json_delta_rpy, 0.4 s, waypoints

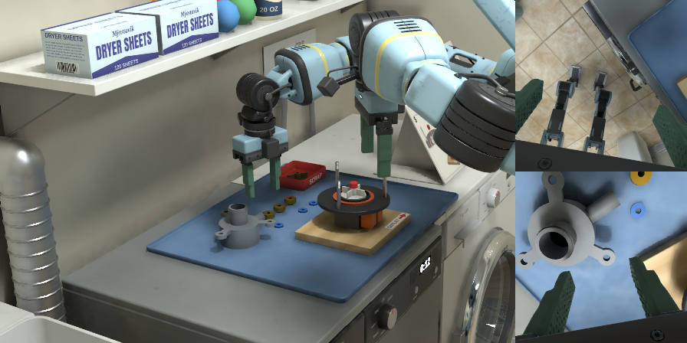R 592 -376 126, 0 0 -100, -85 -52 0, 56. L 432 -20 306, 0 0 -100, 0 -100 0, 110. Base. Camera 735 1301 794, -8 -93 -35, -99 10 -5

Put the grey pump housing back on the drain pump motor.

{"right": {"position": {"x": 51.2, "y": 1.4, "z": -11.2}, "rotation": {"roll": 0.0, "pitch": 0.0, "yaw": 0.5}}, "left": {"position": {"x": -0.2, "y": 0.1, "z": 0.3}}, "base": {"forward": 0.0, "left": 0.1, "turn_left": 0.0}}
